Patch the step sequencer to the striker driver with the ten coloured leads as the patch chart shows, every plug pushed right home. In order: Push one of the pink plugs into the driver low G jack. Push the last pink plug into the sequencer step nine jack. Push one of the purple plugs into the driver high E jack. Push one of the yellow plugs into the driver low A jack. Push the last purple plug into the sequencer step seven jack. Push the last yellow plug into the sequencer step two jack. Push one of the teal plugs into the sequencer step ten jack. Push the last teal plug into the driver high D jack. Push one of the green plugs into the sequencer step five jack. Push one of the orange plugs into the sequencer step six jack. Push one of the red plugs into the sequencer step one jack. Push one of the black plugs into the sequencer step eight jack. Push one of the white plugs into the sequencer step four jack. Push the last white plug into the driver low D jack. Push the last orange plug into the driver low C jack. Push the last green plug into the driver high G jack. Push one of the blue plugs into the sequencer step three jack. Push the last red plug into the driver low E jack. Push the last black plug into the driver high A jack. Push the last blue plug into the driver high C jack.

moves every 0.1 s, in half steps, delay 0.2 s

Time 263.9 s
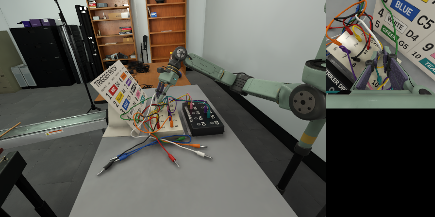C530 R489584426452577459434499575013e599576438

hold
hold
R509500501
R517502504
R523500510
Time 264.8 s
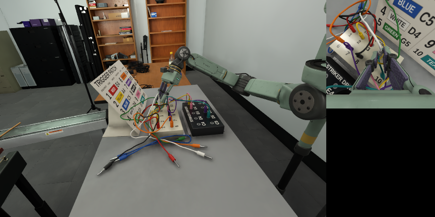C530 R495584427452577458433499575013e603578438

R520496522
R513498516e504504500
R505500507
R493502494
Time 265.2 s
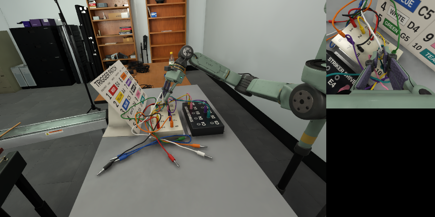C530 R499583431452577458433499574013e606578438

R486502486
R480504482
R477502481
R476500484
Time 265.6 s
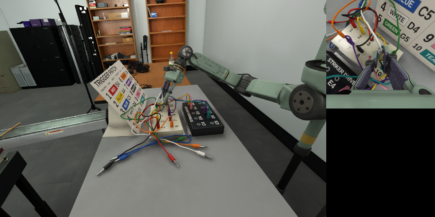C530 R496584429452577458433499575013e604579438

R478500487
R478500489
R481500490
R486500493
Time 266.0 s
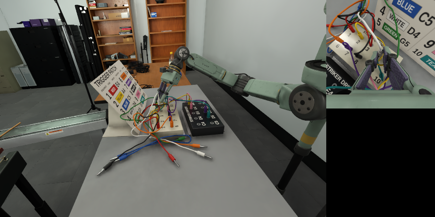C530 R492584427452577458433499574013e601578438

R491500493
R496498495
R498498494
hold
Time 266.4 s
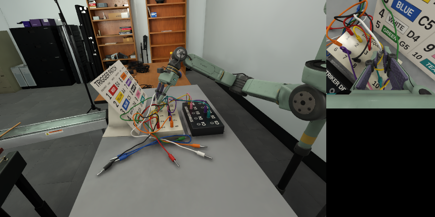C530 R489584425452577458433499575013e599577438

hold
hold
hold
hold
